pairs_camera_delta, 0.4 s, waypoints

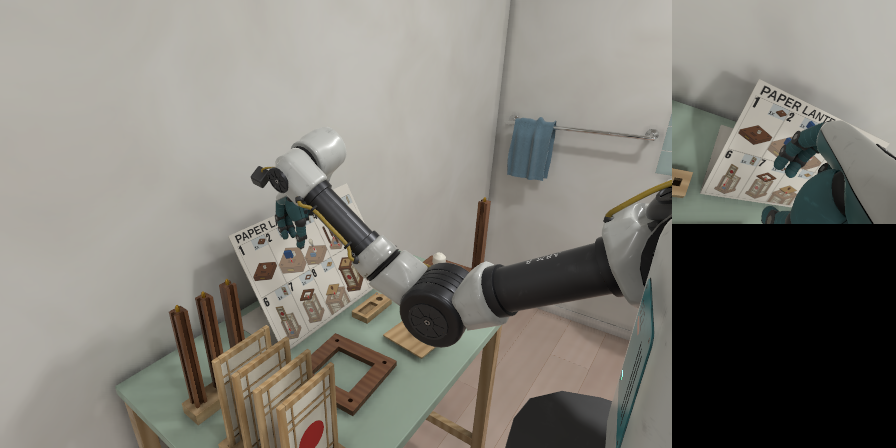R -84 26 907, 4 91 42, -50 -35 79, 37, tips 15 20 124, 24 73 125, 6 73 125, -10 41 66, -21 40 59. Base. Camera 714, -4 -90 -43

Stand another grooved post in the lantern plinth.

position x=-127 y=+62 z=-50 rotation rx=-0.7 ry=-17.9 rz=-8.0 grip=-1 thumb thumb_x=+0 thumb_y=+0 thumb_z=+0 index index_x=+0 index_y=+0 index_z=+0 middle middle_x=+0 middle_y=+0 middle_z=+0 ring ring_x=+0 ring_y=+0 ring_z=+0 little little_x=+0 little_y=+0 little_z=-1 | base forward=+0 left=+0 turn_left=+0.0
